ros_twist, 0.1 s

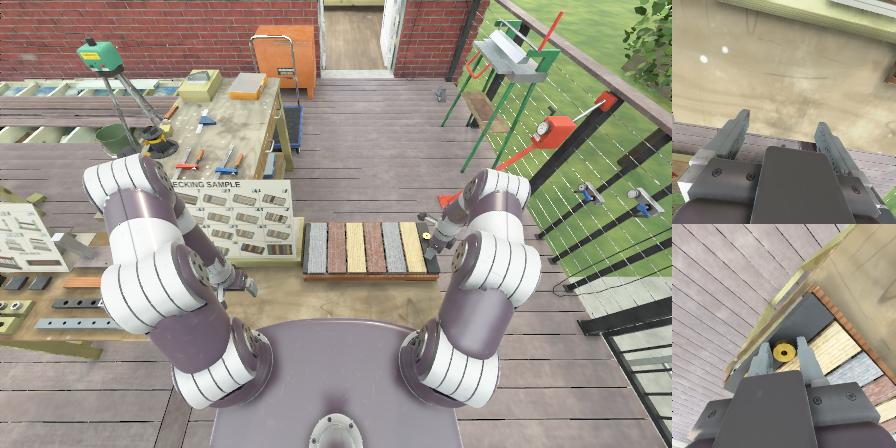R 452 -357 81, 0 0 -100, -81 59 0, 37. L 284 314 115, 1 0 -100, 1 -100 0, 94. Base. Head 0 55. Camera 15 0 882, 57 0 -82, 0 -100 0

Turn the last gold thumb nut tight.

right_twist: {linear: {x: 0.001, y: 0.009, z: 0.000}, angular: {x: 0.00, y: 0.00, z: 1.96}}
right_gripper: {position: 0.037}
left_twist: {linear: {x: 0.000, y: 0.000, z: 0.000}, angular: {x: 0.00, y: 0.00, z: 0.00}}
left_gripper: {position: 0.094}
cmd_vel: {linear: {x: 0.000, y: 0.000}, angular: {z: 0.00}}
head: {pan: 0.00, tilt: 0.00}
